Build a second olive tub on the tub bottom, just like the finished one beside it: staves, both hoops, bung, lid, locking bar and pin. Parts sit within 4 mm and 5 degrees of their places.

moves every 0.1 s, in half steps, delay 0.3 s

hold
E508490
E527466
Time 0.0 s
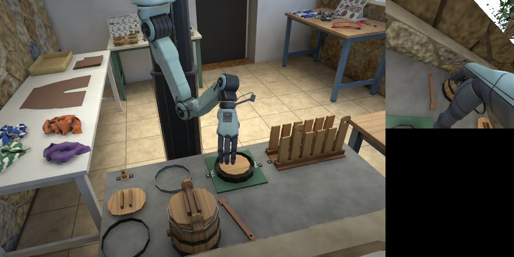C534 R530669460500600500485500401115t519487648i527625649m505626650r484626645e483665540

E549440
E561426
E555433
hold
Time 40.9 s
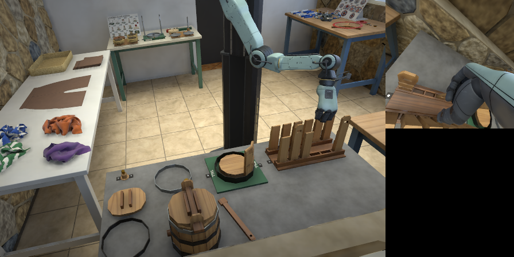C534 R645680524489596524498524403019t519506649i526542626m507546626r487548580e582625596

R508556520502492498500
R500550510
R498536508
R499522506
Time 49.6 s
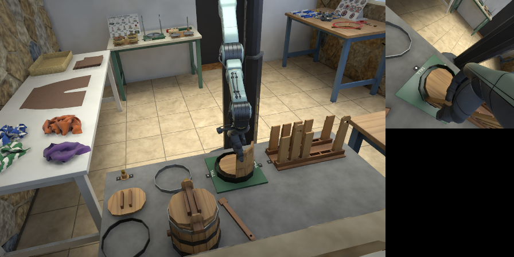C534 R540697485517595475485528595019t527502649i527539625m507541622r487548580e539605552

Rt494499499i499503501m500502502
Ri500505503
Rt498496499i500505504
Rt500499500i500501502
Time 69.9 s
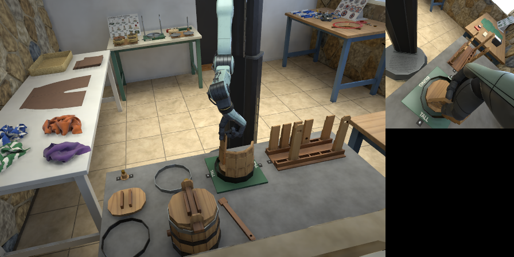C534 R527684500473596489586529542004t516524649i526546628m507548627r487548580e530624573

R494498482498478500500
R500500492500488500500
hold
hold
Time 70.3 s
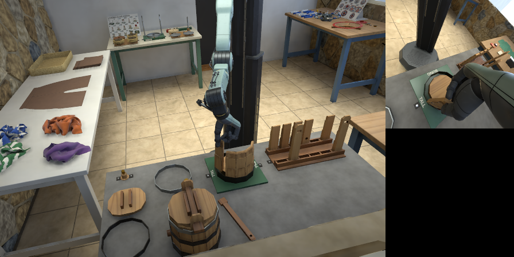C534 R523685492479596481571528565004t516524649i526546628m507548627r487548580e529617565

R498498500
hold
hold
hold
R505500497498500500500
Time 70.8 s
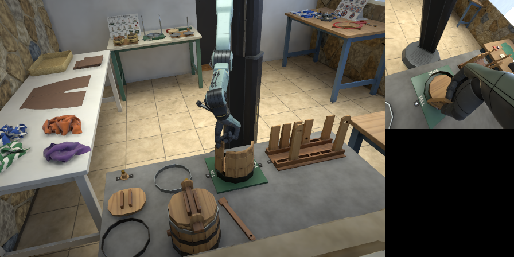C534 R523685492479596481571528565004t516524649i526546628m507548627r487548580e529616564

R508502493498502498500
R510504492498504498500
R510506490498506498500
R509512494498504498500
R507518495
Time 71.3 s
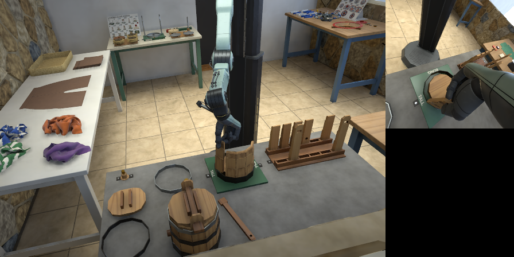C534 R524685491480596481572528564004t516524649i526546628m507548627r487548580e529616563

R504524499
R500526498
R500528500
R500526500
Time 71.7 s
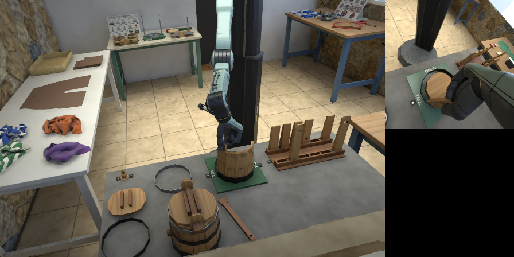C534 R526690490481596480573527562004t516524649i526546628m507548627r487548580e529614562

R500518500
R500510500
R500504500
hold
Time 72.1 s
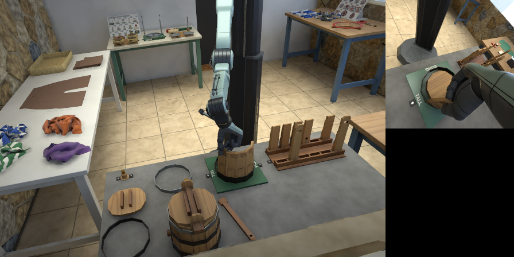C534 R526695490481596481573527562004t516524649i526546628m507548627r487548580e529613561

hold
Rt504481500i500493496m500496498
R500500500t508476499m499494496
Rt511478499i500493496m499494495
Rt504487499i499495497m500500499
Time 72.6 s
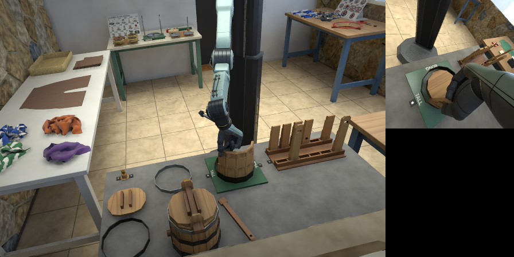C534 R526696489481596480573527562005t516522649i526545627m507547627r487548580e529613561

R498500500t497498500i499496497m501503502
Rt494502500i499498497
Rt494504500i499501498m500502502
Rt496499499i500503499
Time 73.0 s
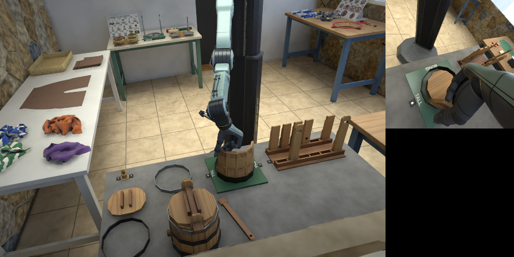C534 R526696490481596480573528562023t524499649i526539625m507544624r487548580e529613561

Ri501504500
Ri501503502
Rt500501500i501501503
Rt500503500i500499501
